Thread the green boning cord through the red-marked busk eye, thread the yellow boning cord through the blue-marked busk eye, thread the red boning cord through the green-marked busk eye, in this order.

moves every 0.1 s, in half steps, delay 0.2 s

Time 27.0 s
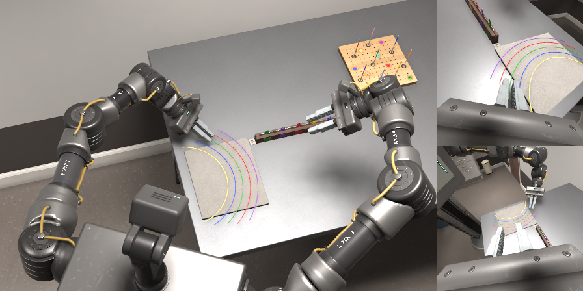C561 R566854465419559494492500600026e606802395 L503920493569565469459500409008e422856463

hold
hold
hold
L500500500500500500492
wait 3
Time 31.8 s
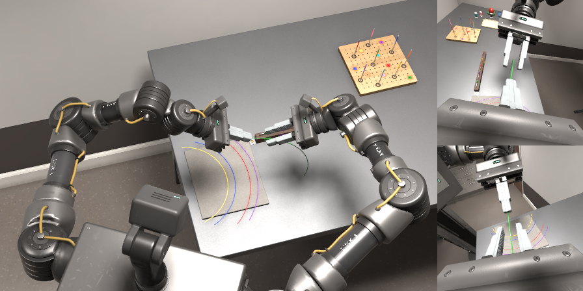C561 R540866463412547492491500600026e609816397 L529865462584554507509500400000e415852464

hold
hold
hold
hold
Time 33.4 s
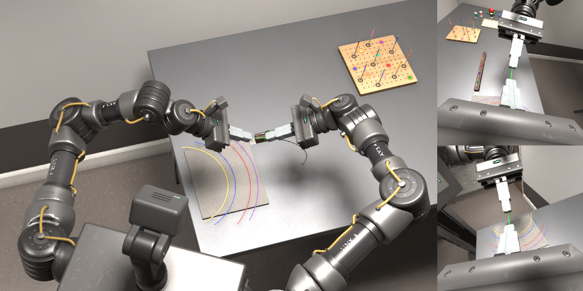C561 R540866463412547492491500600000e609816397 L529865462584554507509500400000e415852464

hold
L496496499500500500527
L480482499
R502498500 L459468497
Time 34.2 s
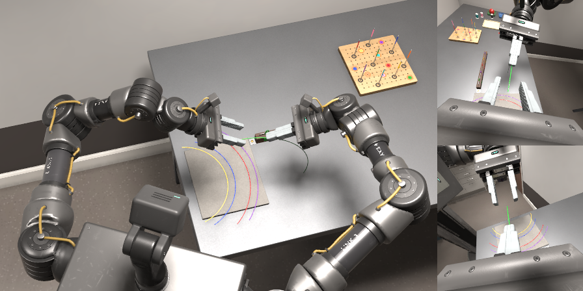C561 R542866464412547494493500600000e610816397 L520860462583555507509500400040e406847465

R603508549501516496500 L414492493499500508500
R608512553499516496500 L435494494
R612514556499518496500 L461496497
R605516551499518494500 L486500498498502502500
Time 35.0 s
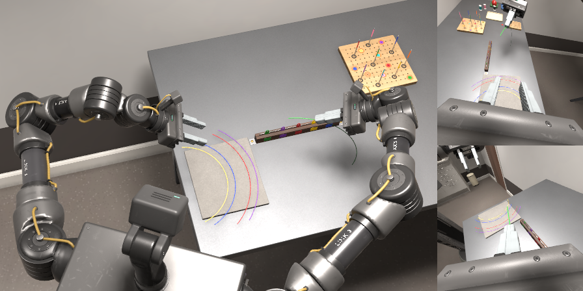C561 R578871480416552513516501599000e610821398 L499858460580560507509500400040e391843463

R448532414499534492500e578512373
R436542424497536492500e560528391
R431562449497538492500e539536426
R430580477495540495500e518534467
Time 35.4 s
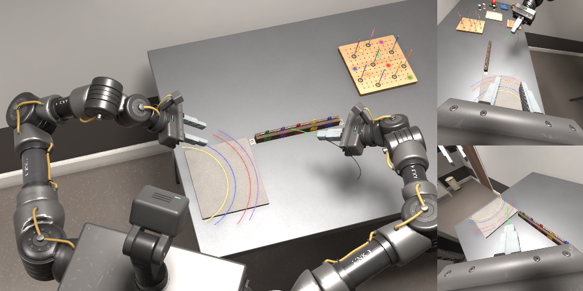C561 R573877467423556531538500593000e624822376 L499857459580560507508500400040e390843463

R451596508495538495500
R480600533495536495500
R521596552497532496500
R550588560497528496500
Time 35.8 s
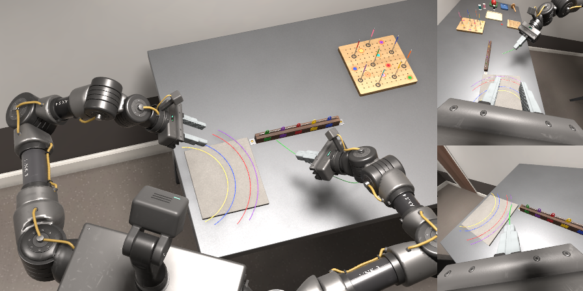C561 R562892464436560548560500580000e626829374 L499858460580560507508500400040e391843463

R568572560498520498500 L500500500
R570558555498516498500
R558542543500512498500
R543528533500508498500
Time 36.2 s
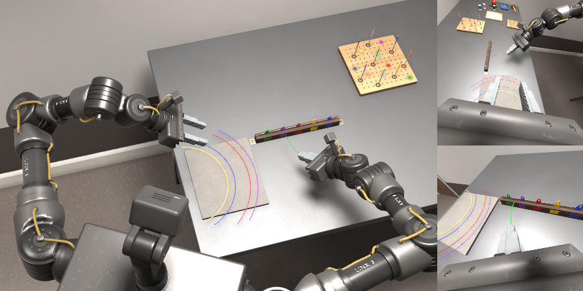C561 R572908474446562556572501569000e623837380 L499858460580560507508500400040e391843463

R524514517500504498500
hold
hold
R500500500
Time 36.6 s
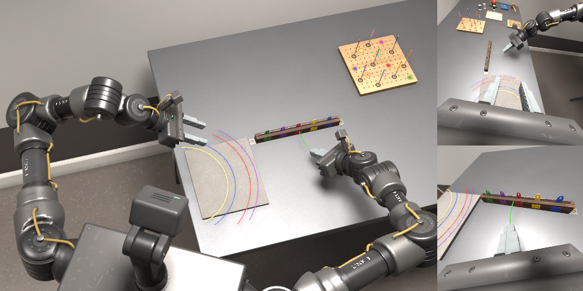C561 R579913480449563558575500566000e622839382 L499858460580560507508500400040e391843463

hold
R501500504
R498502512
R497502521
R495504527
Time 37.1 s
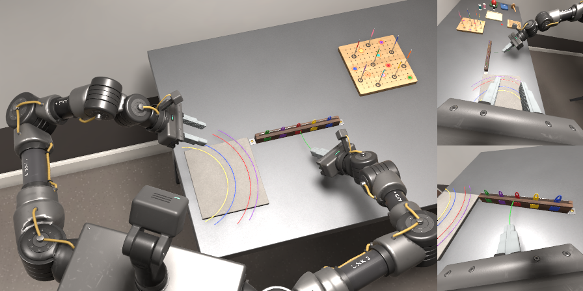C561 R579913480449563558576500565000e622839383 L499858460580560507509500400040e391843463

R495504525
R495504523
R494500519
R496500517
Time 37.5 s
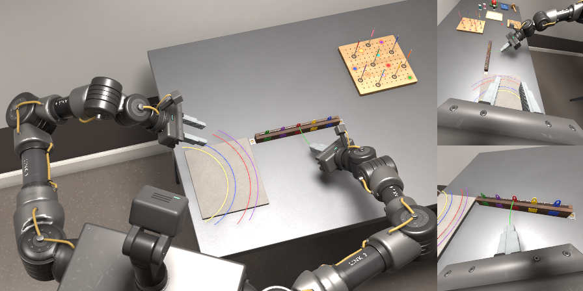C561 R578914485449563558575500566000e619840387 L499858460580560507509500400040e391843463

R496498515
hold
hold
hold
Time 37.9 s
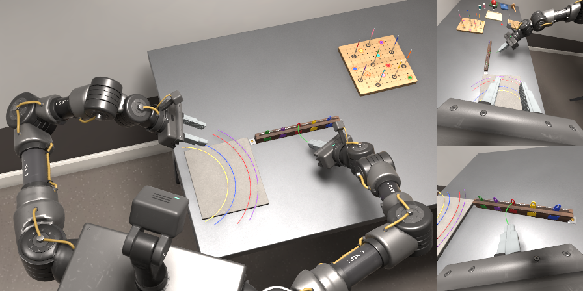C561 R578914488449563558576500566000e618841389 L499858460580560507508500400040e391843463

R501500494
R504500485
R505500479
R506500481
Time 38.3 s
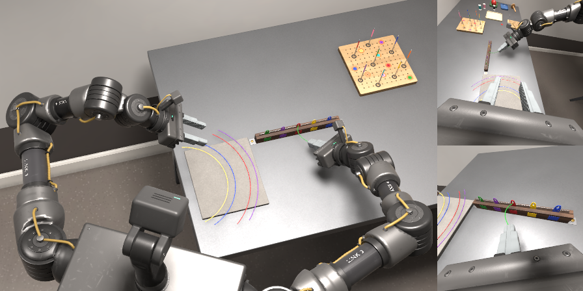C561 R578914487449563558576500566000e618841388 L499858460580560507508500400040e391843463

R502500486
hold
hold
R500500500
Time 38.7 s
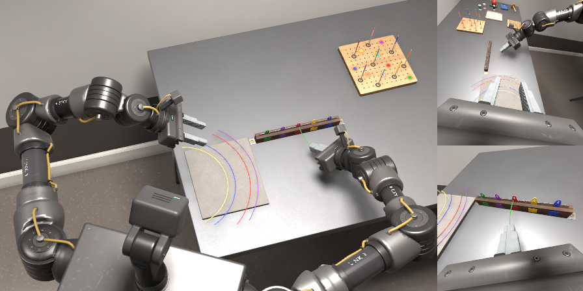C561 R579914484449563559576500565000e620840386 L499858460580560507509500400040e390843463

hold
R501498504
R499496508
R498494514
R496496517
R496498515
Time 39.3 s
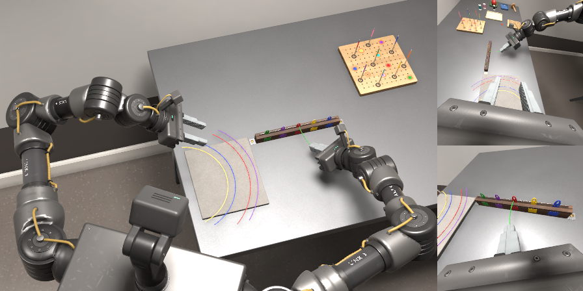C561 R579913485449563558576500566000e619840387 L499858460580560507509500400040e391843463

R498500512
R497500508
R499500504
hold
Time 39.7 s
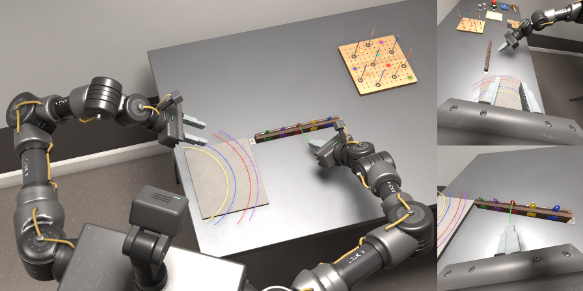C561 R578913488449563558576500565000e618841389 L499858460580560507508500400040e391843463

hold
R495500511502504502500
R489502522502508502500
R484504530504512503500e488510516
R482506533509514507500e489518511
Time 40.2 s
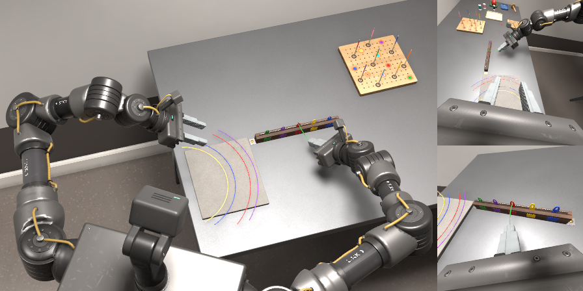C561 R577913489450563560576500564000e617842390 L499858460580560507508500400040e391843463

R482506535513514510500
R484504532518514512500
R484500530520512512500
R485500526520512512500
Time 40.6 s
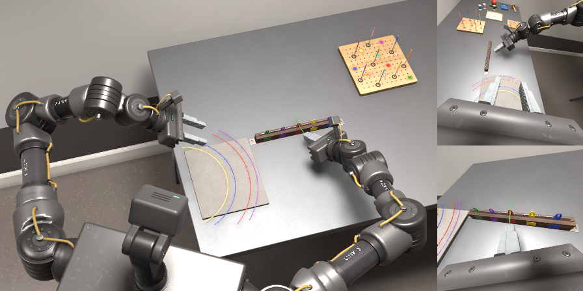C561 R574914495452557567582500558000e615846392 L499858460580560507509500400040e390843463

R487498522518510512500
R492498515515506510513
R495496511511504507500
hold
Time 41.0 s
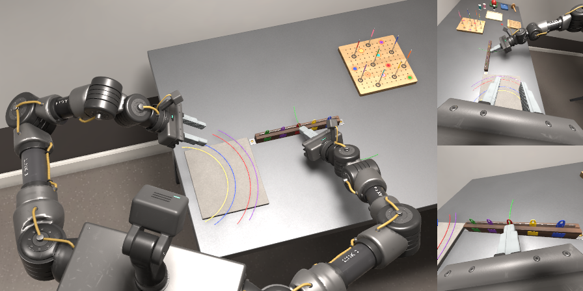C561 R571914500454544577586500552000e614853392 L499858460580560507509500400040e390843463

hold
R500500498
hold
hold
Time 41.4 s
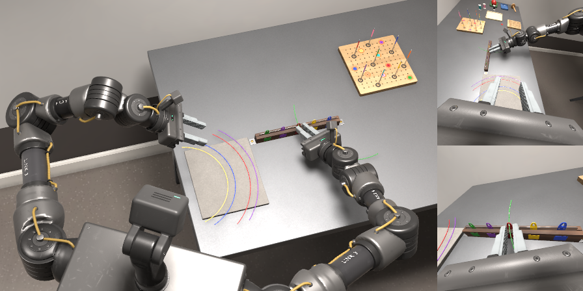C561 R571914501454541579586500551013e614855392 L499858460580560507509500400040e390843463

hold
hold
hold
hold
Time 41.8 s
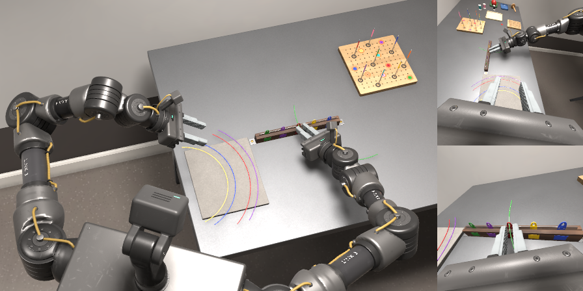C561 R571914501454541579586500551013e614855392 L499858460580560507508500400040e390843463

hold
hold
hold
hold
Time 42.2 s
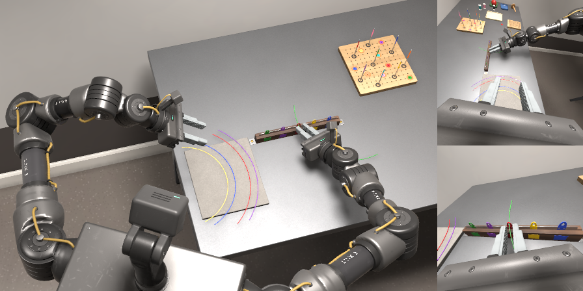C561 R571914501454541579586500551013e614855392 L499858460580560507508500400040e390843463

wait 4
R507480489 L491518509500502500500
R513456476500498500513 L482538520500504502500
R516428466500490498500 L472564532501508504500
R511414464497480496500 L467578541501510504500
R506412469497468494500 L462590545501512504500
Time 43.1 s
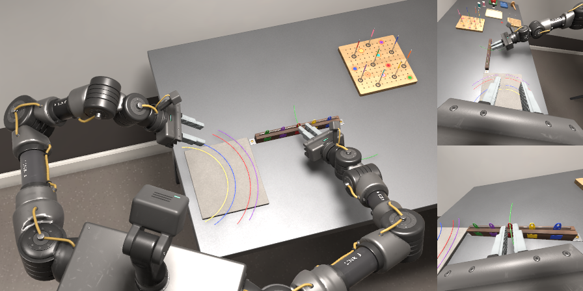C561 R573907497452541578585500552023e618850387 L496864463579561505506500400040e387848461

R499418474495462493500 L458594550501512504500
R493424479495458493500 L458596550501512504500
R493426481495456493500 L460596550501510506500
R493426481495456493500 L464598549501510506500
